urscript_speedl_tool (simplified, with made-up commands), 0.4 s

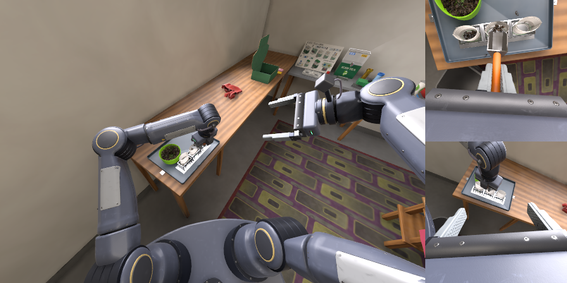R 184 285 336, -69 59 42, 27 -33 91, 110. L -43 540 442, -16 97 19, 74 -1 68, 13. Base. Camera 719, 1 76 65, 100 -2 0

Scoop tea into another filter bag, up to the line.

right: speedl(in_tool([0.000, 0.000, 0.000, 0.00, 0.00, 0.00]), a=5)
right: rq_move(0)
left: speedl(in_tool([0.074, -0.002, -0.024, 0.00, -0.70, 0.01]), a=5)
left: rq_move(255)
set_base([0.000, 0.000, 0.000])
